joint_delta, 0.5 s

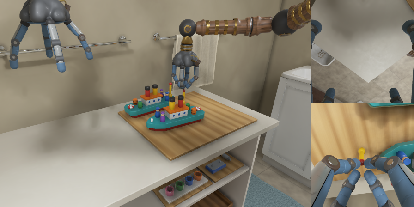R joints 41 70 -92 91 69 -87 14, 723 -193 120, 1 0 -100, 80 59 1, 18, tips 0 -19 178, 19 0 179, 0 19 179, -19 0 179. L joints 68 101 -94 107 -80 83 -52, 639 415 347, 0 0 -100, 0 -100 0, 195, tips 0 110 179, 110 0 179, 0 -110 179, -110 0 179. Torso joints 414. Camera -105 504 501, 77 -48 -42, -53 -85 0

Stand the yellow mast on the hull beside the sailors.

R499471483477472524487501t500500500i500500500m500500500r500500500
